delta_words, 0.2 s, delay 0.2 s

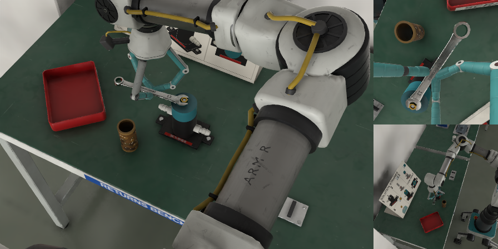R -74 761 585, -1 99 -11, 35 10 93, 6, tips 0 -17 166, 5 3 164, -4 2 165. Base. Camera 845, 0 83 56, 100 0 0

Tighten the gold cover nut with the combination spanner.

R right 11 up 1 away 15 cw 11 open 6t500522487i481490487m518489487 B500500500
